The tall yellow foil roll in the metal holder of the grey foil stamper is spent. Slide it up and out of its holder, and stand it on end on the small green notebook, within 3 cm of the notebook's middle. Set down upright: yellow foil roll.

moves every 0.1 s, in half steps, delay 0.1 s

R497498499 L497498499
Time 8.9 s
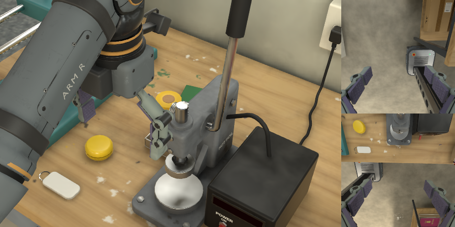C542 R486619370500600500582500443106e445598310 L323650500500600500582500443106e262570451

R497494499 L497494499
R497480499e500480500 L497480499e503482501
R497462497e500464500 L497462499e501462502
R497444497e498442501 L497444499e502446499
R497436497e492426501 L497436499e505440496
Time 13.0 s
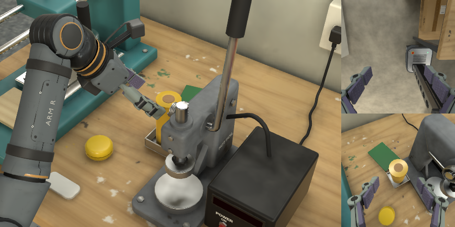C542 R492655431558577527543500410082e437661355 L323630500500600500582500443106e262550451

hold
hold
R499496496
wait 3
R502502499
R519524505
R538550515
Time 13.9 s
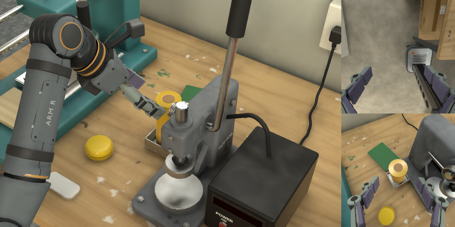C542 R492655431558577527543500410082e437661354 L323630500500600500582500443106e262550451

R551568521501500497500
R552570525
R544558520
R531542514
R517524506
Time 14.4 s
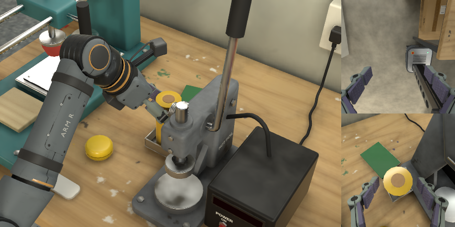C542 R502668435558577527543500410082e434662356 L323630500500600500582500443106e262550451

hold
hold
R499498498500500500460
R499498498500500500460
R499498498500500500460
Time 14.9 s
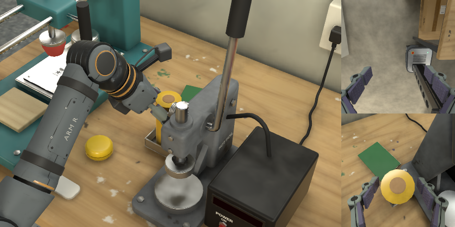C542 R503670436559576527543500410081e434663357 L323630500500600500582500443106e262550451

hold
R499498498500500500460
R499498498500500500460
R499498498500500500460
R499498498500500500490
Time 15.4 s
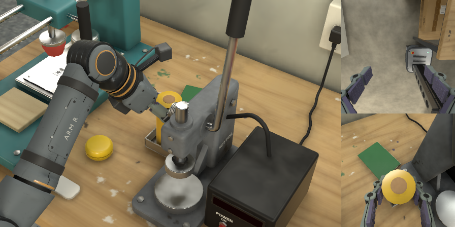C542 R503670436559576527543500410048e434663357 L323630500500600500582500443106e262550451

R499494498500500500490
R499476498500500500490
R499452498
R497422499
R497408497
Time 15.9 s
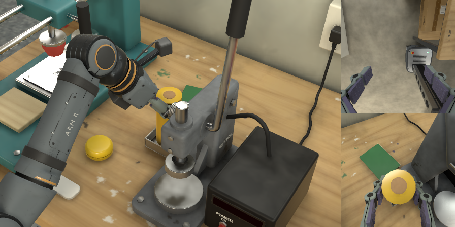C542 R503664436559576527543500410048e436661358 L323630500500600500582500443106e262550451

R497426497
R499458498
R499486498
hold
hold
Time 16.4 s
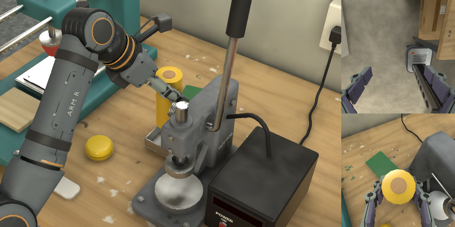C542 R503655436559576527543499410048e439658361 L323630500500600500582500443106e262550451

R508502514503496501500
R520506535503492501500
R535512564503488501500
R547514583500486500500
R552516596499484498500
R551516598501482497500
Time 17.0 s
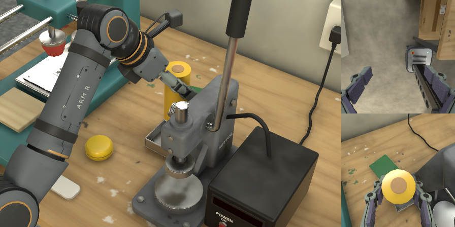C542 R508657444556577531548501412048e438657370 L323630500500600500582500443106e262550451

R542516587501482497500
R533518569503484497500
R520524541
R510530520502494499500
R501532504
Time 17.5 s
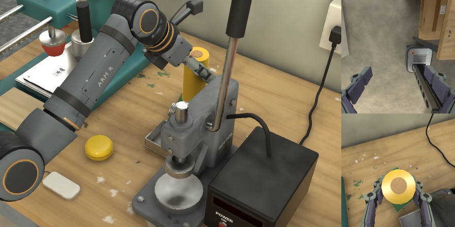C542 R518663462553576537557500418048e438650384 L323630500500600500582500443106e261550451

R499526498
R499518498
R499510498
hold
hold
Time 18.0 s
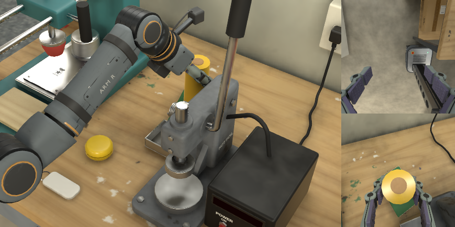C542 R518668463552577538558500419048e437651383 L323630500500600500582500443106e262550451

hold
R499498498500500500524
hold
hold
hold
hold
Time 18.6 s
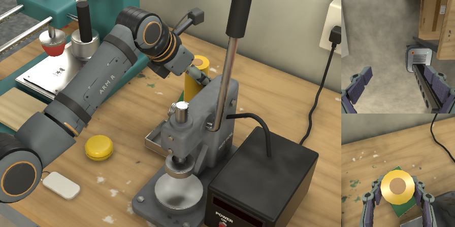C542 R518668463552577538558500419065e437651383 L323630500500600500582500443106e262550451

hold
R490486491
R476466481
R455438468
R438412455
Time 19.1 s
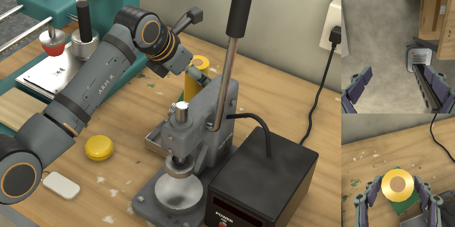C542 R516665461552576538558500419072e437653382 L323630501500600500582500443106e262550451

R431402449
R434404450
R449426462498500501500
R470456477
hold
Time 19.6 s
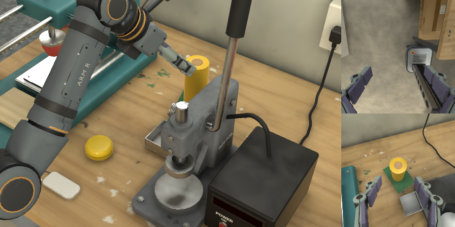C542 R503647452553576538558500419072e438654378 L322630500500600500582500443106e262550451

hold
hold
hold
hold
hold
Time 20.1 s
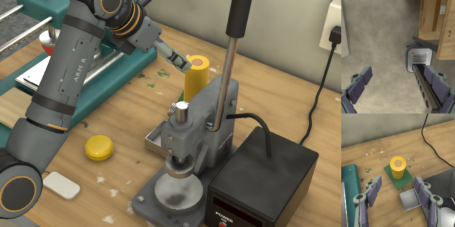C542 R503646452552577537558500419072e438654378 L323630500500600500582500443106e262550451

hold
hold
hold
hold
hold
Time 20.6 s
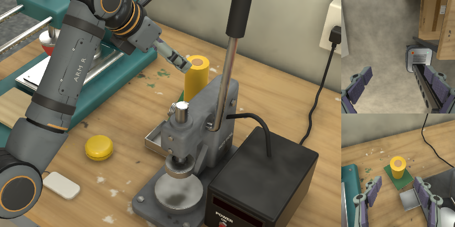C542 R503646452552577537558500419072e438654378 L323630500500600500582500443106e262550451

hold
hold
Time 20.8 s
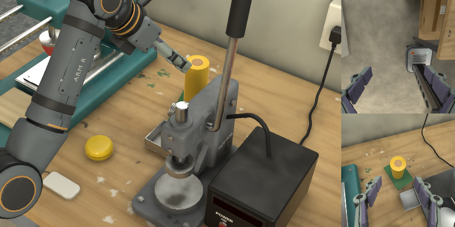C542 R503646452552577537558500419072e438654378 L323630500500600500582500443106e262550451

hold
hold
hold
hold
hold
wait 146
done
